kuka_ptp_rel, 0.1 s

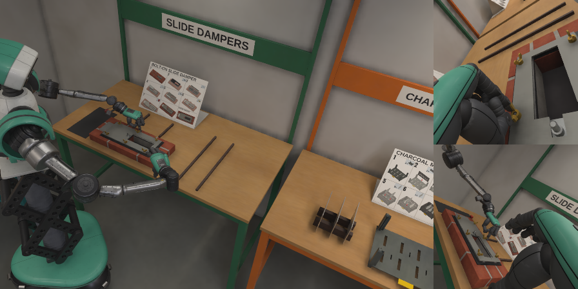R joints 48 54 -42 58 -39 95 85, 477 -299 238, -1 65 -76, 0 76 65, 96, tips 15 -8 124, 21 102 125, 4 103 125, -13 103 121, -27 98 105. L joints 31 43 -45 84 80 -30 -30, 557 157 71, 20 -28 -94, -74 59 -33, 0, tips 21 -44 80, 16 -53 126, 6 -44 75, -10 -40 66, -22 -39 59. Torso joints 349. Base. Camera 119 -1430 1397, 39 64 -66, 88 -46 8

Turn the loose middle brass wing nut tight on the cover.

R: PTP_REL {A1 -0.06, A2 0.06, A3 0.03, A4 0.05, A5 0.04, A6 0.00, A7 -0.02}
R: GRIP(96.0)
L: PTP_REL {A1 -0.25, A2 0.05, A3 0.03, A4 0.32, A5 0.46, A6 0.12, A7 -0.60}
L: SET_index({index_x 0.1, index_y 1.9, index_z -0.6})
